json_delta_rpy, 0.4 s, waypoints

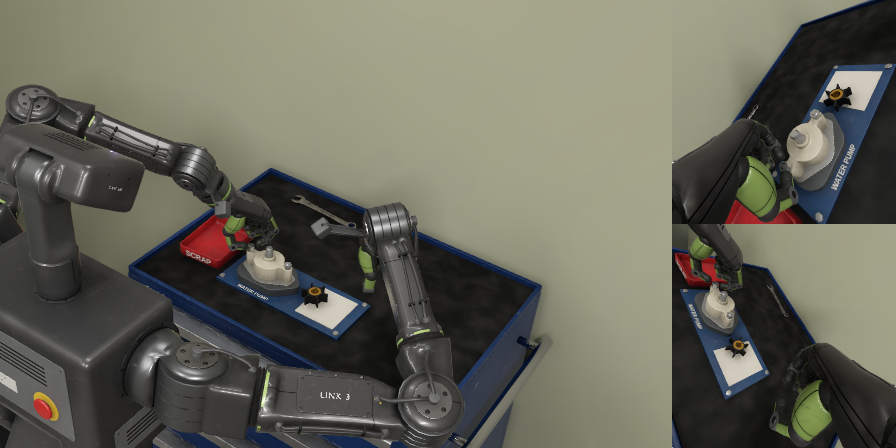R 486 -233 1097, -1 0 -100, 85 52 -1, 9, tips 17 30 106, 18 64 108, 6 43 74, -10 40 66, -21 39 60. L 512 44 1022, -1 0 -100, -85 53 1, 8, tips 18 -31 106, 18 -63 108, 7 -44 74, -10 -41 66, -22 -39 60. Base. Camera -595 -804 2111, 69 41 -59, 55 -84 6

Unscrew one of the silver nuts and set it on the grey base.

{"right": {"position": {"x": -0.1, "y": 0.0, "z": 0.1}, "rotation": {"roll": -0.1, "pitch": 0.0, "yaw": 0.0}, "grip": 0.10, "thumb": {"thumb_x": 0.1, "thumb_y": -0.1, "thumb_z": 0.0}, "index": {"index_x": -0.3, "index_y": -0.4, "index_z": 0.0}, "middle": {"middle_x": 0.4, "middle_y": 0.0, "middle_z": 0.1}, "ring": {"ring_x": -0.1, "ring_y": 0.1, "ring_z": 0.4}, "little": {"little_x": 0.3, "little_y": 0.0, "little_z": 0.0}}, "left": {"position": {"x": 0.6, "y": -1.3, "z": 0.3}, "rotation": {"roll": -0.5, "pitch": 0.0, "yaw": -31.8}, "grip": 0.02, "thumb": {"thumb_x": 0.0, "thumb_y": -2.0, "thumb_z": 0.8}, "index": {"index_x": 1.0, "index_y": 5.0, "index_z": 0.0}, "middle": {"middle_x": -0.1, "middle_y": 0.7, "middle_z": -0.6}, "ring": {"ring_x": 0.0, "ring_y": 0.0, "ring_z": 0.2}, "little": {"little_x": 0.2, "little_y": 0.0, "little_z": 0.1}}, "base": {"forward": 0.0, "left": -0.1, "turn_left": 0.0}}
